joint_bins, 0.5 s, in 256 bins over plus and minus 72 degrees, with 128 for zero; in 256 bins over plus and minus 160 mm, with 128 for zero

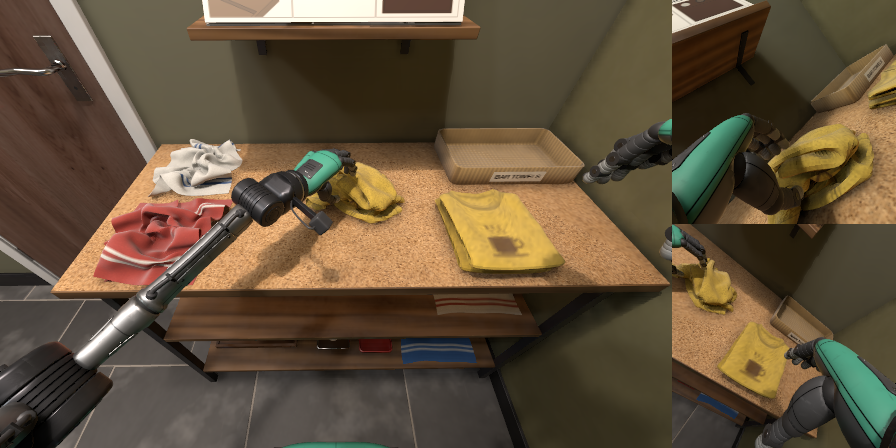R joints 19 58 30 139 69 -109 30, 379 -328 1042, 0 0 -100, 100 0 0, 96, tips 15 -12 123, 21 106 124, 4 106 125, -13 107 122, -28 104 102. L joints 41 24 -41 98 30 -31 9, 621 -15 874, 48 -37 -79, -63 48 -61, 50, tips 15 -14 124, 21 -79 125, 4 -79 125, -12 -80 122, -28 -82 109. Torso joints 208. Base. Head 0 38. Camera 158 0 1256, 67 0 -74, 0 -100 0

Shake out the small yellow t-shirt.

128 128 128 128 128 128 128 255 128 128 128 128 128 128 128 128 128 128 128 128 128 128 128 128 127 127 126 128 129 127 116 128 125 128 128 131 128 128 131 128 128 132 128 128 132 128 128 128 128 128 128 128
